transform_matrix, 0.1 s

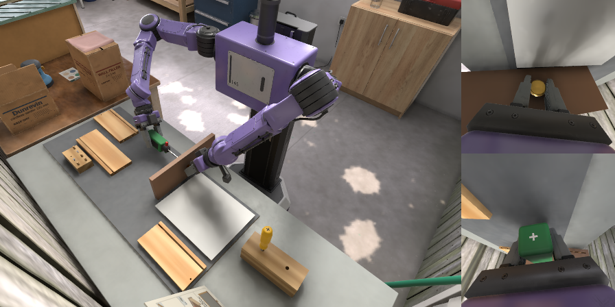R 428 -231 816, 25 55 -80, -96 6 -26, 46. L 437 -9 826, 18 -59 -79, 96 -5 26, 30. Base. Camera 866 481 1624, -54 -40 -74, -63 78 4
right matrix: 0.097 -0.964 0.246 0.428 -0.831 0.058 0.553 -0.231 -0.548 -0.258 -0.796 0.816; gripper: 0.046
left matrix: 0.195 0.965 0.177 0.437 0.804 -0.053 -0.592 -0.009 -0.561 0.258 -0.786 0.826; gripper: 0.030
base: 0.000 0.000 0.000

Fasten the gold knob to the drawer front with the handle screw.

right matrix: 0.098 -0.964 0.245 0.427 -0.828 0.058 0.558 -0.235 -0.552 -0.258 -0.793 0.817; gripper: 0.036
left matrix: 0.196 0.964 0.177 0.438 0.803 -0.054 -0.594 -0.009 -0.563 0.259 -0.785 0.826; gripper: 0.000
